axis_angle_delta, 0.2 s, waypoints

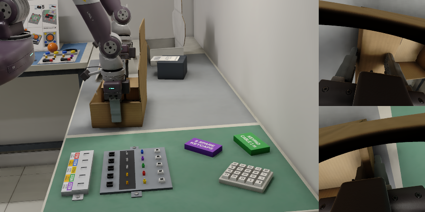R 461 -143 35, 1 0 -100, 0 -100 0, 13. L 460 75 83, -1 -27 -96, -1 -96 27, 54. Base. Camera 644 -1332 513, -4 94 -35, 100 3 -4

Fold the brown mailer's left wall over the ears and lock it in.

right position: 0.0 0.0 -0.2; rotation: 0.12 0.76 0.64 0.4; gripper: 0.0
left position: 0.1 -0.4 -1.5; rotation: 1.00 0.02 0.00 7.6; gripper: 5.0
base: 0.0 0.0 0.0
